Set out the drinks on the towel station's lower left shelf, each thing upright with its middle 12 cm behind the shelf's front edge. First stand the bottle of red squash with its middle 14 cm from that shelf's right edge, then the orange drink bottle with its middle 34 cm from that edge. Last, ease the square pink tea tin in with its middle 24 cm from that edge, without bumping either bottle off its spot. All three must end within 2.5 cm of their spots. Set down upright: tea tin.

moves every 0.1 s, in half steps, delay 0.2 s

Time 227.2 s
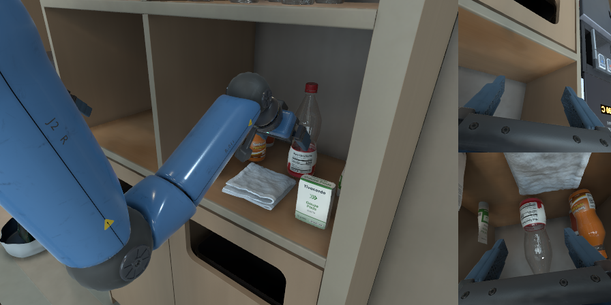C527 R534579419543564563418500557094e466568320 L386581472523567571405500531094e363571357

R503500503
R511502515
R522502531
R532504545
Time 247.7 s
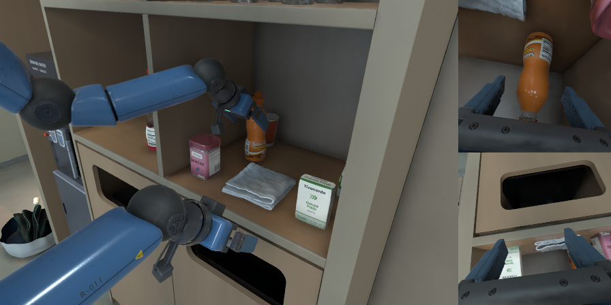C527 R502606369542567561418500557094e430563269 L517583458545569557421500562094e418548387

L518508524
L508504512
hold
L500500500
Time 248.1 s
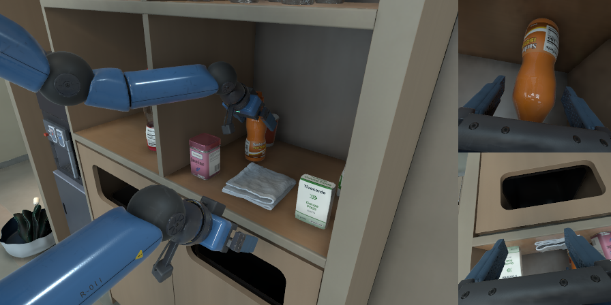C527 R502607369542567561418500557094e430563269 L522586465545568557422500562094e426537394

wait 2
L500498500500500500460
L500498500500500500460
L500500500500500500460
hold
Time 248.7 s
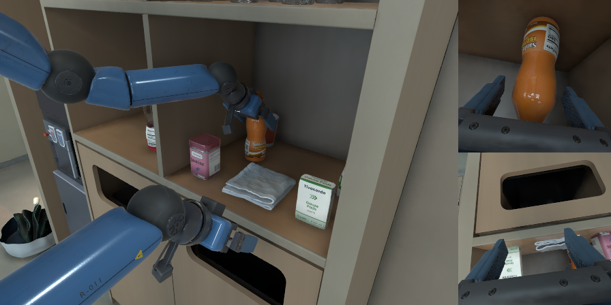C527 R502606369542567561418500557094e430563269 L522586466545568557422500562094e426537394

hold
L499498498500500500460
L499500498500500500460
L500500500500500500490
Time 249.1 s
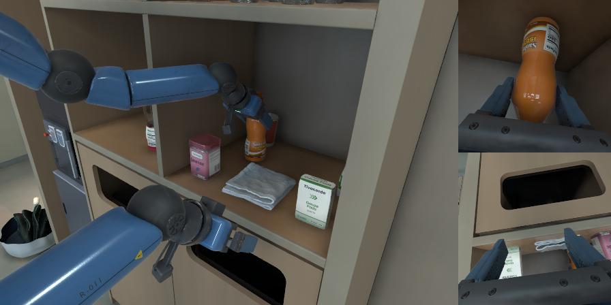C527 R502606369542567561418500557094e430563269 L522586465545568557422500562061e426537394

L498500501500500500490
L498500501500500500490
hold
hold
hold
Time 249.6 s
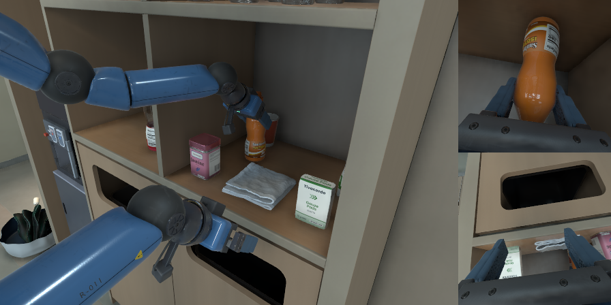C527 R502606369542567561418500557094e430563269 L522586465545568557422500562060e426537394

hold
L499480496
L496460487
L490442461
L480442433501498498500
L471452411
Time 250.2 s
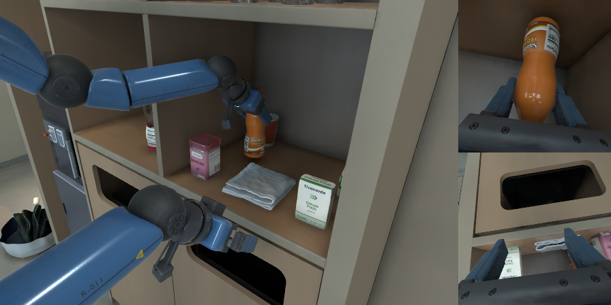C527 R502607369542567561418500557094e430563269 L521580462545569557422500562060e423541391

L464464402502498499500
L459474400500496500500
L454480403500496500500
L445486408500496500500
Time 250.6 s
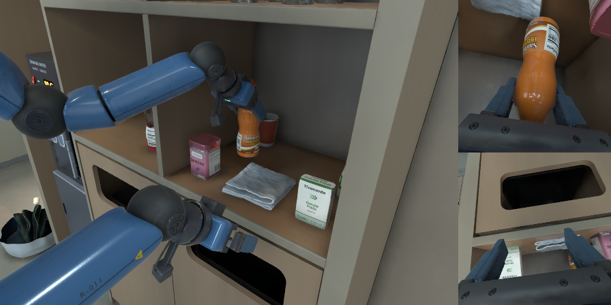C527 R502606369542567561418500557094e430563269 L514572444544568558421500561060e417550383

L434488413500496500500
L423490425502496499500
L412494437502494499500
L402496452500494500500
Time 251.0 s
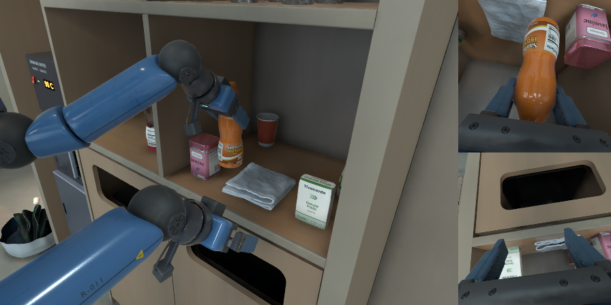C527 R502607369542567561418500557094e430563269 L499570423542568559419500558060e403562370

L395498469500494500500
L392500487500494500500
L390502502500494500500
L392502516502494499500
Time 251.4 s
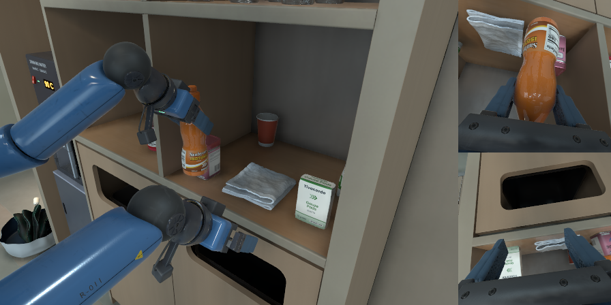C527 R502606369542567561418500557094e430563269 L477569415540569561416500555060e385569365

L394502528502492499500
L398502541500492500500
L403504552500494500500
R500500500 L411504565502494499500
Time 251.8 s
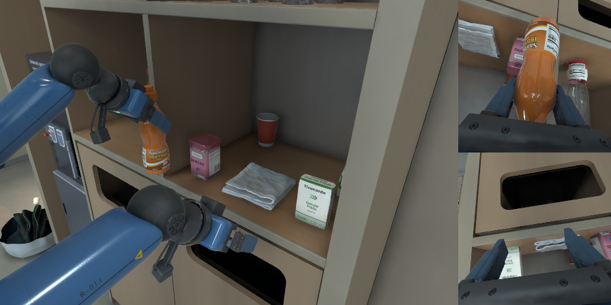C527 R502606369542567561418500557094e430563269 L453570421537569563414500551060e367571361

L420502572502492499500
L429502582500492500500
L437502588500494500500
L442502593502494501500
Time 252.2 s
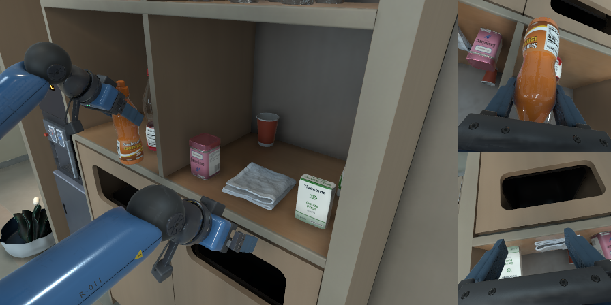C527 R502606369542567561418500557094e430563269 L435572437534569564412501547060e360571358

L448504597502494501500
L452504598500494500500
L453504600500494500500
L455504601502494499500
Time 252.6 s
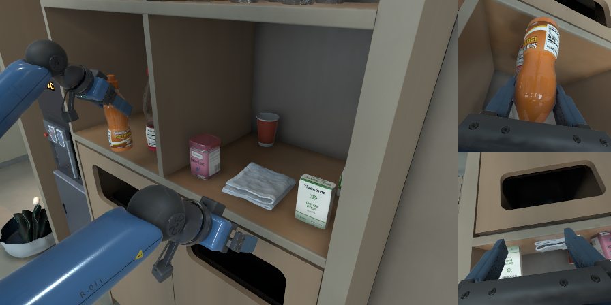C527 R502607369542567561418500557094e430563269 L424573458532569565410500543060e365571362

L457504601502494499500
L460504602501494502500
L462506601501494502500
L464508601500494500500
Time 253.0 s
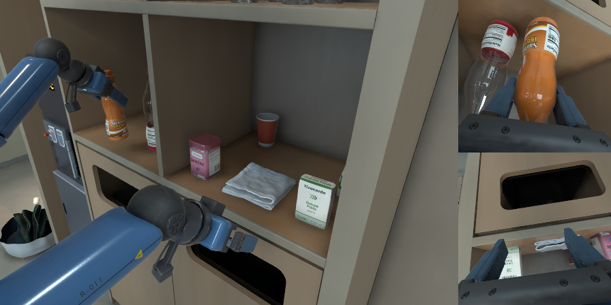C527 R502607369542567561418500557094e430563269 L415575478529568567408501540060e368571371

L466510600500494500500
L469514599
L475518589500496500500
L487522567
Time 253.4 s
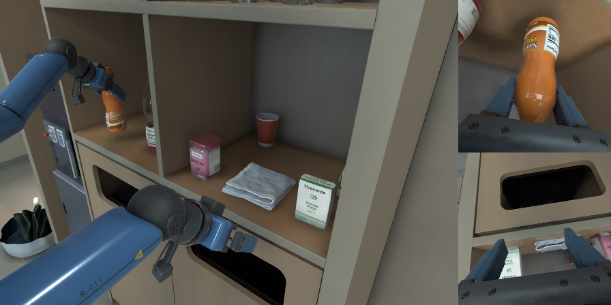C527 R502607369542567561418500557094e430563269 L407578500526569568407500536060e371567386

L499522544502498499500
L502512520
hold
hold
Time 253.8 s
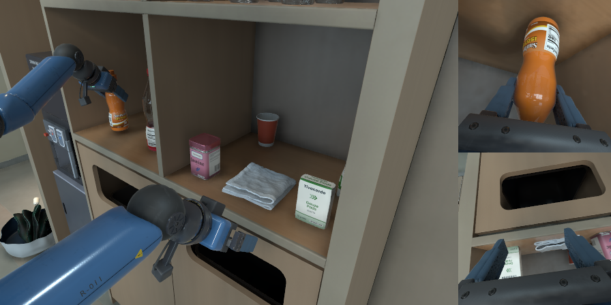C527 R502607369542567561418500557094e430563269 L404583513525568568406500534060e372563397

hold
hold
hold
L502496499
L502496499
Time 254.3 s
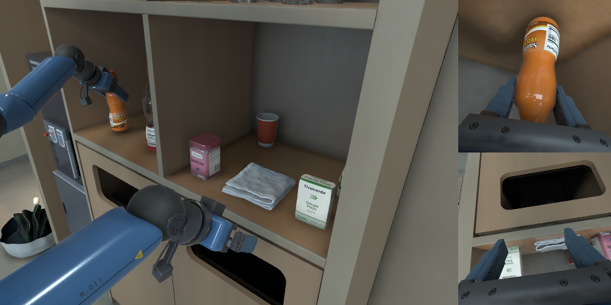C527 R502607369542567561418500557094e430563269 L404583513525568569406500534060e372563398

hold
hold
L499504498
L499512498
L499512498
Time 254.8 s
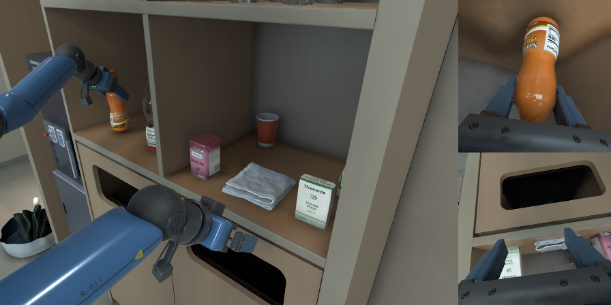C527 R502607369542567561418500557094e430563269 L404583514525568569406500534060e372563398

L500506500
L500502500
hold
hold
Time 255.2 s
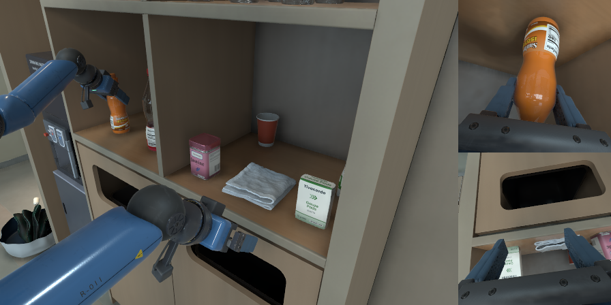C527 R502607369542567561418500557094e430563269 L404586514525568569406500534060e372563397

hold
hold
L499500496
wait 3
L500502500498500501534
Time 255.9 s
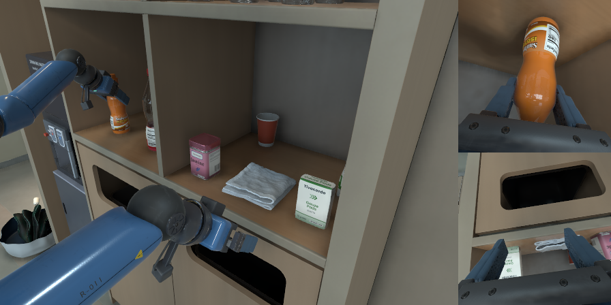C527 R502607369542567561418500557094e430563269 L404586514525568569406500534060e372563397

hold
hold
hold
hold
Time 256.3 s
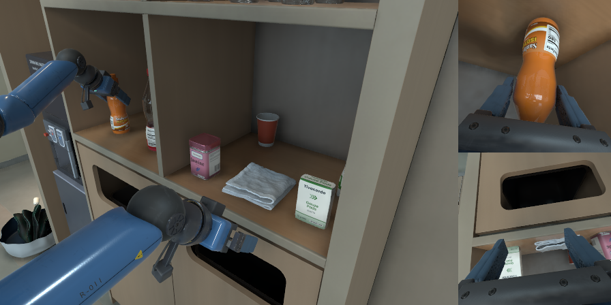C527 R502607369542567561418500557094e430563269 L404586513525568569406500534075e372563397

hold
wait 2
L491498476
L482496449
L479496425
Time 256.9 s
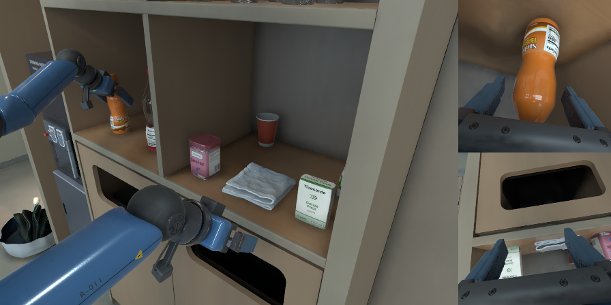C527 R502607369542567561418500557094e430563269 L404586513525568568406500534094e371564395

L482496407502502499500
L500500398502504499500
L522502395502506499500
L540506398502506499500
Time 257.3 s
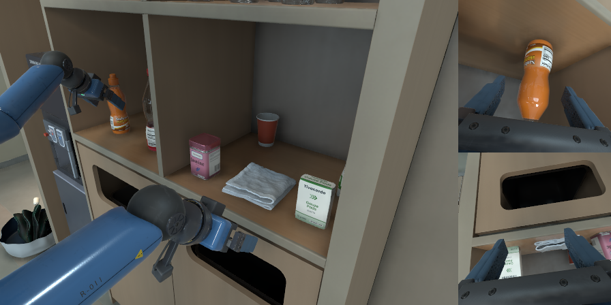C527 R502607369542567561418500557094e430563269 L400586498526568569406500535094e368568383

L550508403502508499500
L555508406504508499500
L557508405504508499500
L557508405504508499500
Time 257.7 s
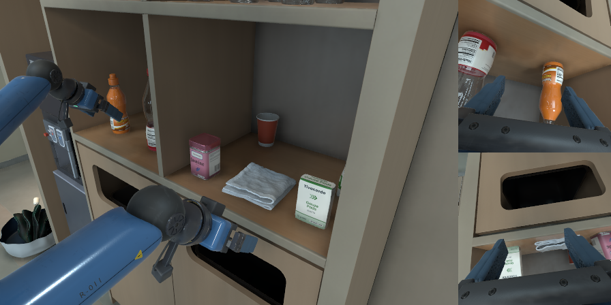C527 R502607369542567561418500557094e430563269 L409587473530567569408500540094e363571360

L558508407502508499500
L560508409504510499500
L564510409504510499500
L568510413503508497500
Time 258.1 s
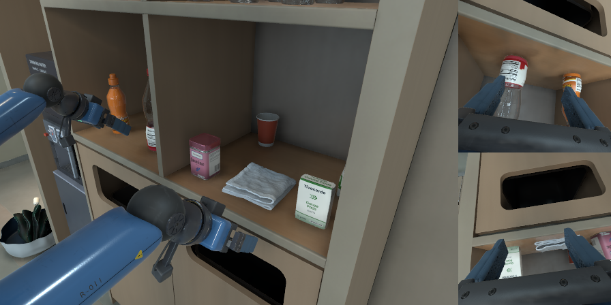C527 R502606369542567561418500557094e430563269 L420588455533565569410499544094e357571351

L573508417505508496500
L577510422505506496500
L582510427505506494500
L589510433505506494500
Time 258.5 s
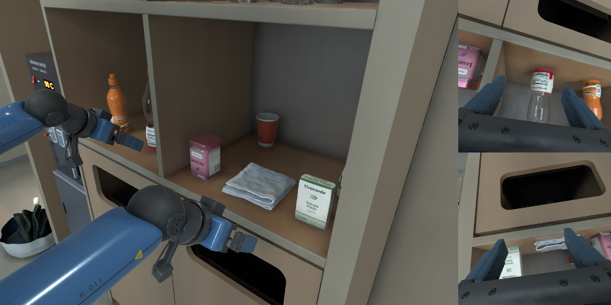C527 R502606369542567561418500557094e430563269 L435590435538562569413498549094e349570350

L593510442505506494500
L595510456506506494500
L591512475506504494500
L573512499
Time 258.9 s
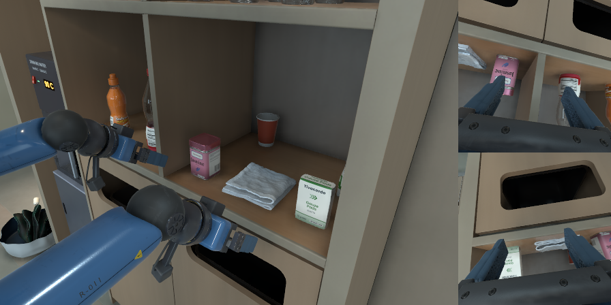C527 R502606369543567561418500557094e430563269 L454592421543557570415499553094e353571357

L550510520501502498500
L525506520
L506502506500502500500
hold
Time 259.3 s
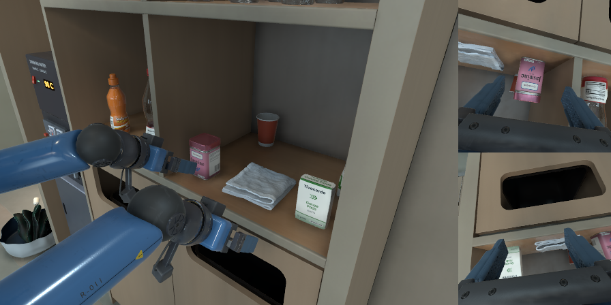C527 R502607369542567561418500557094e430563269 L471595420546553571416500554094e366571361

hold
L508506512500504500490
L519512528500508500500
L527518540500508500500
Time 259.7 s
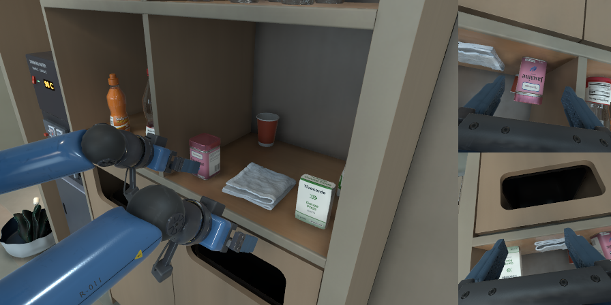C527 R502606369542567561418500557094e430563269 L471595421547553571417500555094e367571361

L533522546500508500500
L538522551
L538520551500502500500
L535518546
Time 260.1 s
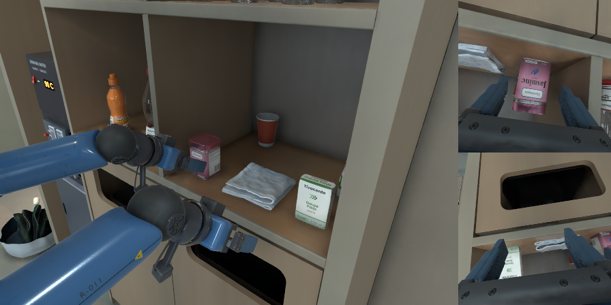C527 R502607369542567561418500557094e430563269 L478600430551553568420500560084e374571364

L531514539
L523508528
L515504521
L505502511
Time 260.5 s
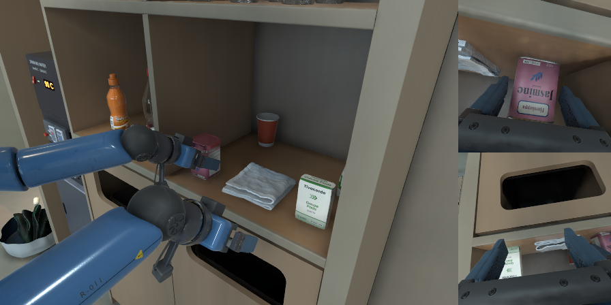C527 R502607369542567561418500557094e430563269 L485603439551553568420500560084e381569368

hold
hold
hold
L500500500500500500460
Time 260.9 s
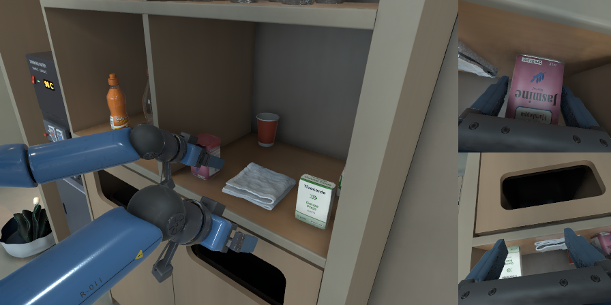C527 R502606369542567561418500557094e430563269 L486604442551553568420500560084e384569369

L500500500500500500460
L500500500500500500460
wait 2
L500498500500500500460
L500498500500500500490
